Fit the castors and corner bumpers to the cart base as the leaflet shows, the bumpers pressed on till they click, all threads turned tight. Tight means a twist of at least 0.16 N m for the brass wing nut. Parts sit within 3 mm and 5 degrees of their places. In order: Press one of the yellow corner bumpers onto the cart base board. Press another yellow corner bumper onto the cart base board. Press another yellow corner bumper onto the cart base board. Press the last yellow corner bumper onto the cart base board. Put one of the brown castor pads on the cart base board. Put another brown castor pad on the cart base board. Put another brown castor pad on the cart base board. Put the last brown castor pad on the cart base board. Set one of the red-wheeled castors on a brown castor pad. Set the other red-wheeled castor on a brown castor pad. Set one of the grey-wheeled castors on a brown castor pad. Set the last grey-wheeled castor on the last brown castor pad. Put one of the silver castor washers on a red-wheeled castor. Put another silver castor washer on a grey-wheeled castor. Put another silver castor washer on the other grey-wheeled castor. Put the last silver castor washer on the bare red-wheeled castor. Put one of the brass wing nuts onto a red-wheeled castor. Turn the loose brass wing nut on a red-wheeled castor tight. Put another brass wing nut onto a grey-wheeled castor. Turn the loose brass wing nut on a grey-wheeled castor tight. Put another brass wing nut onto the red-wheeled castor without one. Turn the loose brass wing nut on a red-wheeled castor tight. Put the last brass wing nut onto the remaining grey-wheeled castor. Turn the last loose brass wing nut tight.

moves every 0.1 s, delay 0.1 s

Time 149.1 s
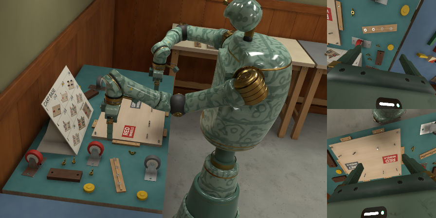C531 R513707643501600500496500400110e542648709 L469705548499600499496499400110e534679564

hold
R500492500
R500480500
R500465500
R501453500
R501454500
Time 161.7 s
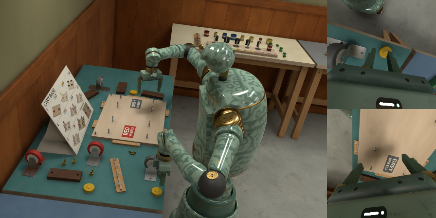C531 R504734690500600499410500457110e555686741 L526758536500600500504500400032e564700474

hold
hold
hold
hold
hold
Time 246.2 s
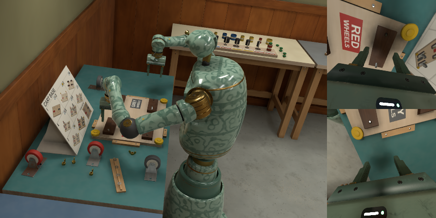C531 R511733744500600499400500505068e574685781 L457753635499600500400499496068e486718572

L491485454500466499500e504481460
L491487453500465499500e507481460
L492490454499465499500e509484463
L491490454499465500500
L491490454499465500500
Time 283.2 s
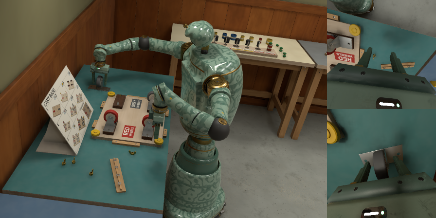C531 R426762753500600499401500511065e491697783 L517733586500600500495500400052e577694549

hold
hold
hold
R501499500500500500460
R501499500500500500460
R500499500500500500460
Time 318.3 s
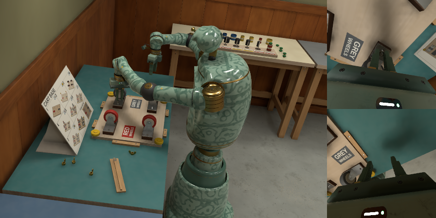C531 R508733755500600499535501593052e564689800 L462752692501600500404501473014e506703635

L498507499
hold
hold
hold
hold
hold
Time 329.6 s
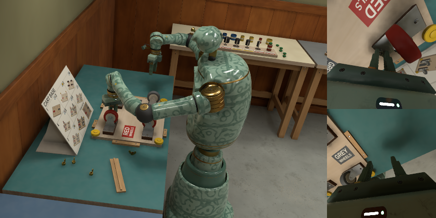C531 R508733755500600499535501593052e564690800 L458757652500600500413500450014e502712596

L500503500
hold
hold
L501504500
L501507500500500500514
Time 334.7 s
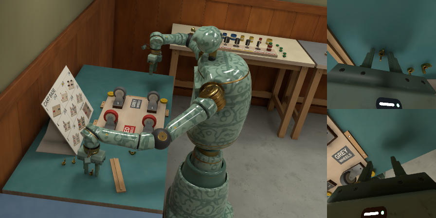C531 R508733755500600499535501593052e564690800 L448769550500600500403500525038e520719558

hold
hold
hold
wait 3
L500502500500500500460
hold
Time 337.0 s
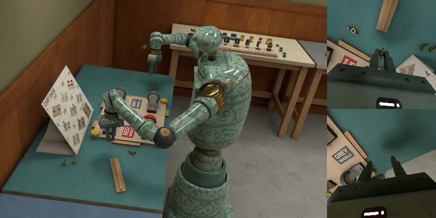C531 R508733755500600499535501593052e564690800 L465748591499600499408499460015e523711551

L534485552501473499500e486484511
L536486551501473499500e484484515
L537486550501474499500e483481517
L538485550501474499500e481478521
L539485548501473499500e480476526
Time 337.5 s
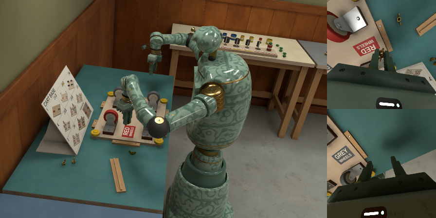C531 R508733755500600499535501593052e564690800 L482741619499600500438499422015e515702557

L541486547500473499500e480475529
L542487546500474499500e481474533
L539493541501476499500e484479534
L533503532501480499500e489490528
L523515522501486499500e493504521
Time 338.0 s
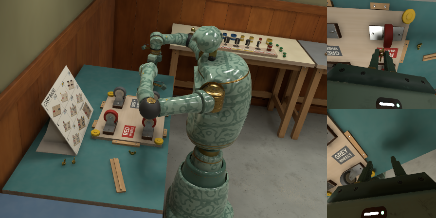C531 R508733755500600499535501593052e564690800 L503735645500600499484499401015e504689575

L514527513501492500500e496518512
L507535506e499527505
L502534502500499500500e502528501
L501527500
L501517500
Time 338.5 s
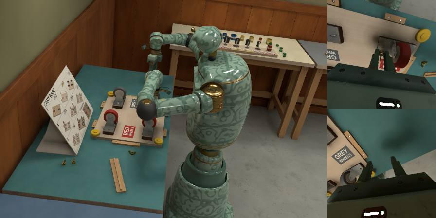C531 R508733755500600499535501593052e564690800 L508749650500600500494500400015e503698578

L501509500
L500503500
hold
hold
hold
hold
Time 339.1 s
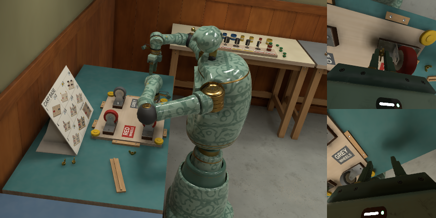C531 R508733755500600499535501593052e564689800 L508754650500600500494500400015e504702578

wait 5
L501501499
L501503499
L500505500
L499506500
L498505500
L499504499
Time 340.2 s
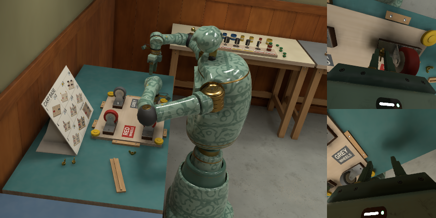C531 R508733755500600499535501593052e564689800 L508756650500600500494500400015e504704578

L501503500
hold
hold
L500500500
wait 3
L501503499
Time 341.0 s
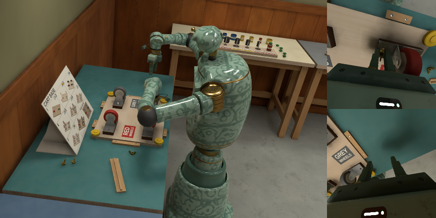C531 R508733755500600499535501593052e564689800 L508757650500600500494500400015e504705578

L501506499500504500500
L501505500501522500500
L501502501501541500500e503516501
L501502501501551500500
L501502501501554500500
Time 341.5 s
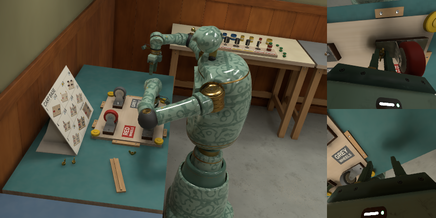C531 R508733755500600499536501593052e564690800 L508759650500600500448500415015e505710578

L501502501501554501500e506518502
L501502501501554501500
L502502501501554500500e506519503
L502502501500551500500
L502502501501533500500
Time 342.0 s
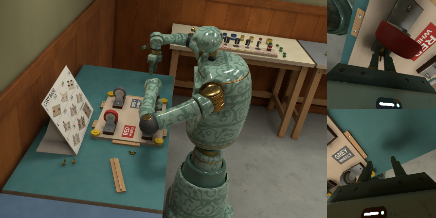C531 R508733755500600499536501593052e564690800 L508759650500600500401500485015e507716579

L501502501501513500500
hold
hold
L501502501500500500530
hold
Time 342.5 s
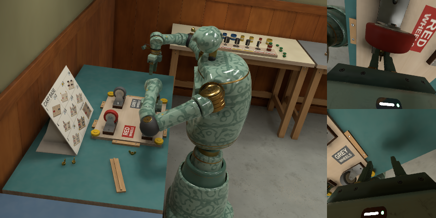C531 R508733755500600499535501593052e564690800 L508759650500600500400500505020e508718579

hold
hold
L502498501
L511492508
L520487515500501500500
L522490512e494493516
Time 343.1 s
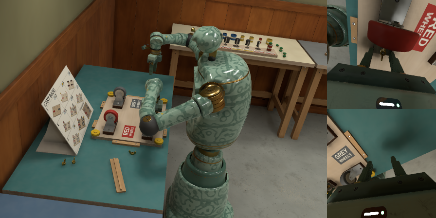C531 R508733755500600499535501593052e564690800 L511757653500600500400500505045e506716583

L520496503
L518499494
L513499488
L506499480
L500500474
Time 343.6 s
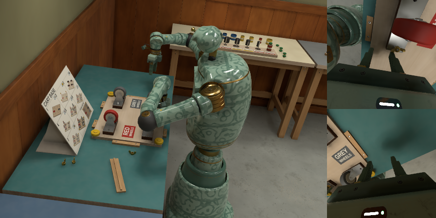C531 R508733755500600499535501593052e564690800 L519756653500600500400500506045e506715583

L494500477
L489500484e508504483
L485500494
L482500500
L484500506
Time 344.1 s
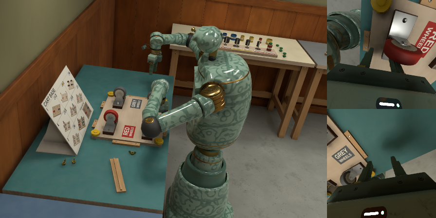C531 R508733755500600499535501593052e564690800 L516756644500600500400500506044e510716573

L487500511
L494500520
L501500526
L507499523
L512499515
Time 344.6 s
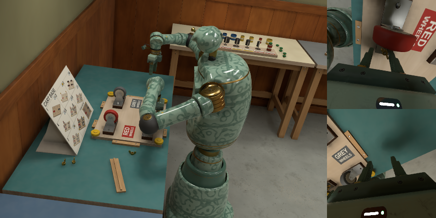C531 R508733755500600500535501594052e564690800 L511756651500600500400500506045e507715581

L516499506e499502508
L518499500e500503503
L517499494
L513500488
L506500480
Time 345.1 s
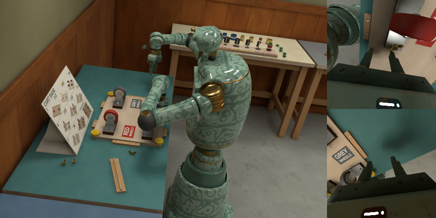C531 R508733755500600499535501593052e564690800 L518756654500600500400500506045e505715585

L500500474
L494500476
L490500484
L485500494
L482500500
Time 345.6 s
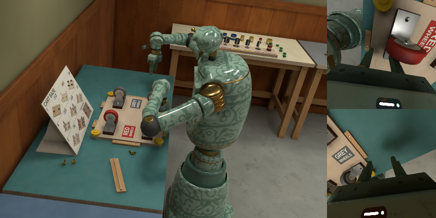C531 R508733755500600499535501593052e564690800 L517756644500600500400500506044e509715573

L484500506e499504505
L488499511
L494499520
L500499526
L507499523
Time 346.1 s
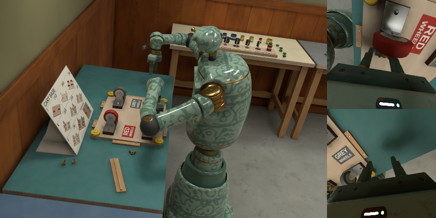C531 R508733755500600500535501594052e564690800 L511756648500600500400500506045e508715578

L512500515
L516500506
L519499500e500502503
L517499494
L513499488
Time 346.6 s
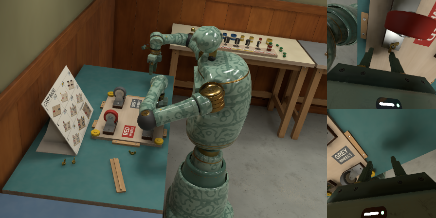C531 R508733755500600499535501594052e564690800 L516756655499600500400499506045e505715585

L507500480
L500500474
L494500477
L490500484
L485500493
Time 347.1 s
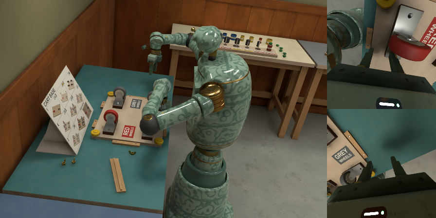C531 R508733755500600499535501593052e564690800 L518756645500600501400500506045e509715573

L482500500e502504499
L483500506
L488500511
L495499520
L501499526
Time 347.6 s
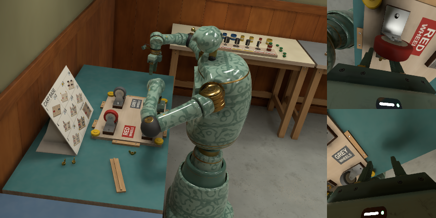C531 R508733755500600499535501593052e564690800 L511756646500600500400500506044e509716575

L506499523
L512500515
L516499506
L518499500
L517499494e502503497
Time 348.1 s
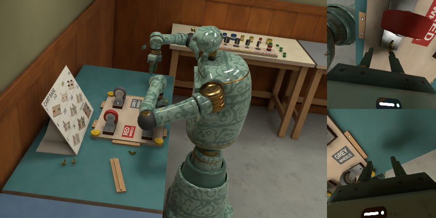C531 R508733755500600499535501593052e564690800 L514756655500600500400500506045e505714585

L514500488e504504490
L508500480
L500500474
L494500477
L491500484
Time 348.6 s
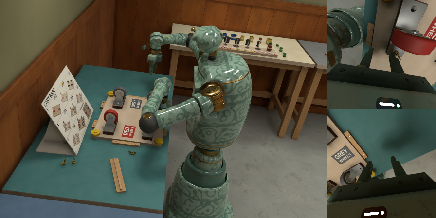C531 R508733755500600499536501593052e564689800 L519756646500600500400500506045e508715575

L493500492
hold
hold
L499499500
hold
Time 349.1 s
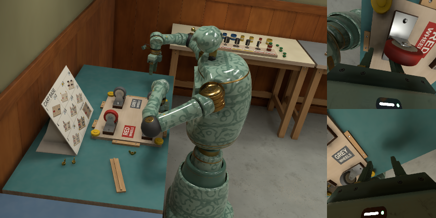C531 R508733755500600499536501593052e564690800 L517756643500600500400500506044e510715573

L499495500
L498491501
L493492506
L488496510
L482500515e496505513
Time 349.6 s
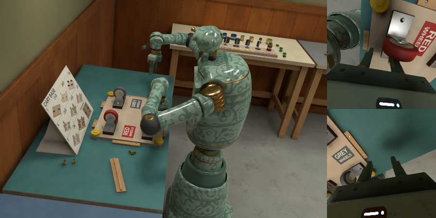C531 R508733755500600499535501593052e564689800 L515753645500600500400500506045e508712575

L480504516e497509515
L487509510
L495512504
L501511500
L501507500500500500460
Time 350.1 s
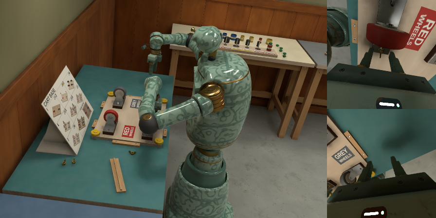C531 R508733755500600499535501593052e564690800 L508756650500600500400500506045e507716579

L501504500500500500460
L500501500500500500460
L500500499500500501485
L500500499500503501500
L500500499501521500500
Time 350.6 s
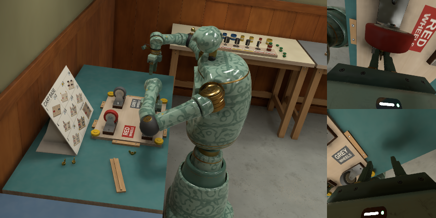C531 R508733755500600499535501593052e564690800 L508759650500600500400500506015e508718579

L500500499501540500500e506514502
L500499500500549501500
L500499500500551501500e506516505
L500499500501552501500
L499499500501551501500e503506501
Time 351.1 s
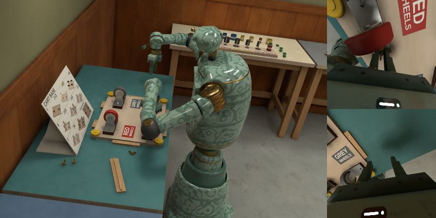C531 R508733755500600499535501593052e564690800 L508759650500600500425500566015e510724581

L499499500501551501500e500499499
L499499500501551501500e500499499
L499499500501551501500e500501499
L500499500501551501500e500500500
L501499500500552501500e500500500
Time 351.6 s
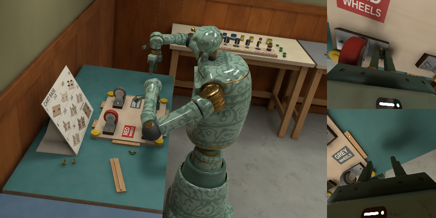C531 R508733755500600499535501593052e564690800 L508759650500600500518500598014e511725581

L501499500500549501500
L501499500500532500500e501502500
hold
hold
hold
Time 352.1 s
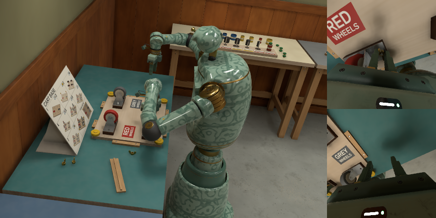C531 R508733755500600499535501594052e564689800 L508759650500600500565500576017e511725581

L501499500501504500519
hold
L501500500500503500500
L500500500
hold
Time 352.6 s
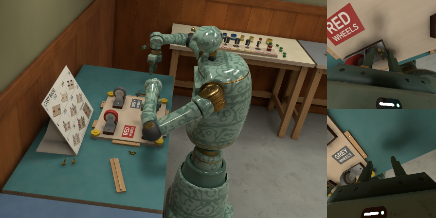C531 R508733755500600499536501593052e564690800 L508759650500600500567500574036e511726581

hold
hold
L501485500
L501469499
L500453498
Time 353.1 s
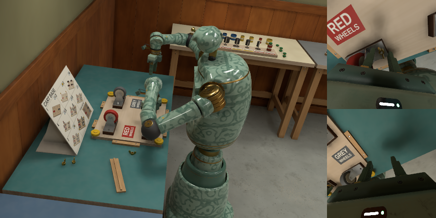C531 R508733755500600499535501593052e564690800 L508754650500600500567500574036e510724581

L499447495e483443496
L496453487500499500500e491449487
L492467477500497500500e501466477
L487483462500494499500
L483497450499493499503e522493451
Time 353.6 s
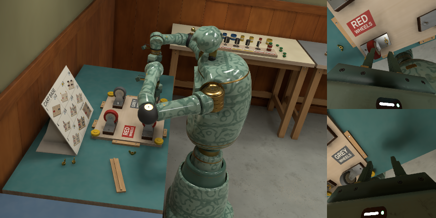C531 R508733755500600499535501593052e564690800 L505732640500600501564500577036e506699570

L481510444499492500500e530504448
L481519442500492500500
L480525442500492500500
L480528442499492500500
L481531444499492500500
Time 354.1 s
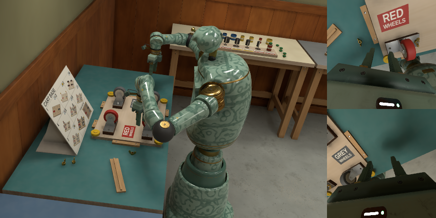C531 R508733755500600499535501593052e564690800 L496740613500600501553499585039e522704550

L482534449499492501500
L487535462499494501500
L492533476
L496524489
L498515496500499500500
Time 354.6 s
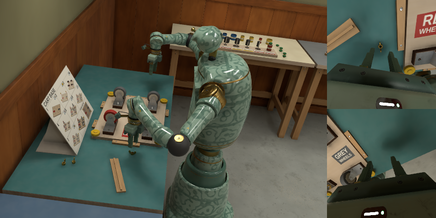C531 R508733755500600499536501593052e564690800 L490757592500600500545500589039e538711539

L500507499
hold
hold
hold
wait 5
L501496501500492500500
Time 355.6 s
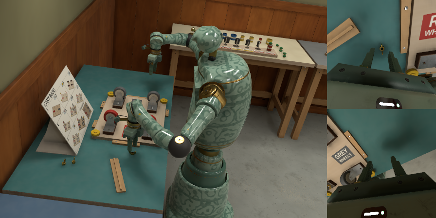C531 R508733755500600499535501593052e564690800 L490760592500600500544499590039e539713539

L501494501500484500500
L502501501499479500500
L502512501499479500500
L502522501500487500500
L501526500
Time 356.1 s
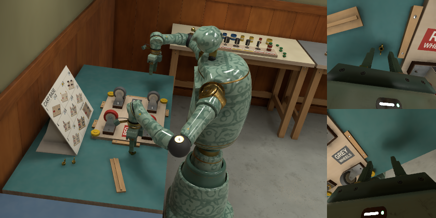C531 R508733755500600499535501593052e564690800 L490764592500600500515500599039e539714539

L500521500500499501500
L500513500
L501506500
hold
hold
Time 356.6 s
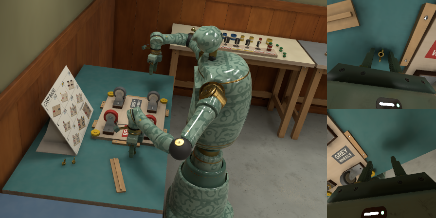C531 R508733755500600499535501593052e564690800 L490770592499600500514501599039e541717540

L501503500500500499461
hold
L500503499501501500500
hold
L499501499500500500500
L499491500500499500500
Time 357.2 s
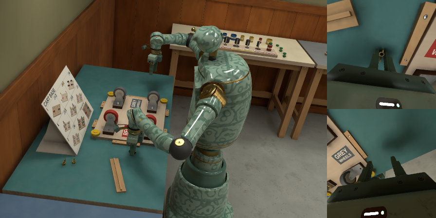C531 R508733755500600499535501593052e564690800 L490770592500600500515500599015e540717540

L499480503500497500500
L497474514500489500500
L493476526500480500500
L491482536500472499500
L491486543500467499500
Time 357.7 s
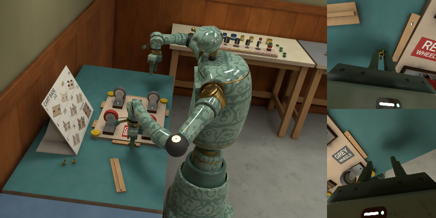C531 R508733755500600499536501593052e564690800 L489761598499600500498500600015e535714542

L493490546500465500500
L495492546500464500500
L497492546500464500500
L499492547500464500500
L503492547500464500500e475491535
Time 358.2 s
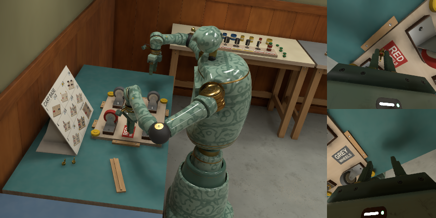C531 R508733755500600500535501593052e564690800 L484756622500600500439500579015e517710558

L505492546500464500500
L508492546501463500500
L510492546501463500500
L514492545500464500500
L516492544500464500500
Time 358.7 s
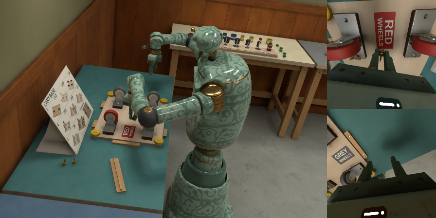C531 R508733755500600500535501593052e564690800 L486752646500600500403500525015e504703577

L518492543500464500500e490484538
L521492542501464500500
L524492541501464500500
L526493540500463500500
L527493538500463499500
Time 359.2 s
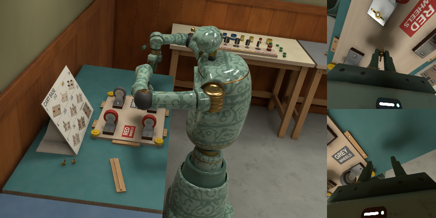C531 R508733755500600500535501593052e564690800 L495748670499600500408499461015e499693598

L528495536501465499500
L526499531501469500500e504489532
L523505525500474500500
L515513516500483500500
L508517508501492500500
